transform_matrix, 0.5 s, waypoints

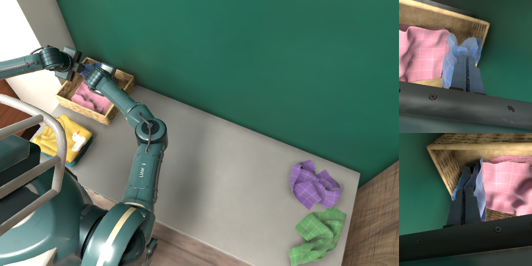R 588 183 895, 52 28 -80, -84 3 -54, 3. L 581 296 920, 54 9 -84, 84 -2 54, 2. Base. Camera -14 -397 1911, 46 15 -88, 39 -92 5
right matrix: 0.128 -0.843 0.522 0.588 -0.959 0.029 0.282 0.183 -0.253 -0.537 -0.805 0.895; gripper: 0.003
left matrix: -0.034 0.841 0.540 0.581 0.995 -0.019 0.094 0.296 0.089 0.541 -0.836 0.920; gripper: 0.002
base: 0.000 0.000 0.000

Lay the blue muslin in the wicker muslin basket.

right matrix: 0.090 -0.949 0.302 0.549 -0.976 -0.024 0.216 0.183 -0.198 -0.314 -0.929 0.865; gripper: 0.001
left matrix: -0.012 0.948 0.319 0.534 0.999 -0.001 0.040 0.296 0.038 0.319 -0.947 0.889; gripper: 0.000
